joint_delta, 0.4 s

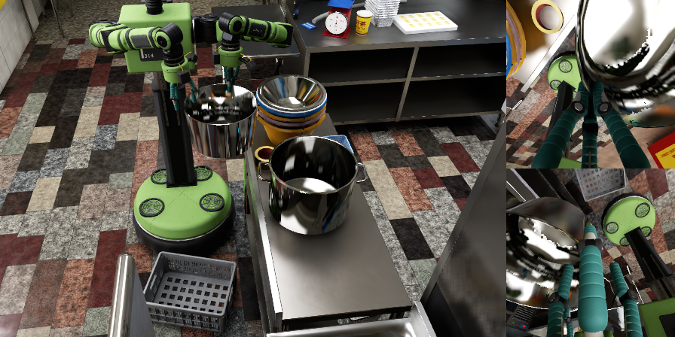R joints 110 -14 -82 34 -78 104 -125, 525 94 1181, -1 8 -100, -4 -100 -8, 62. L joints 98 63 -68 117 103 -108 -53, 413 260 1150, 13 -5 -99, 93 -33 14, 6. Torso joints 764. Camera 1793 166 1999, -74 10 -67, 12 99 1

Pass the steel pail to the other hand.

R460526488568489462531500 L501507505510498508502494
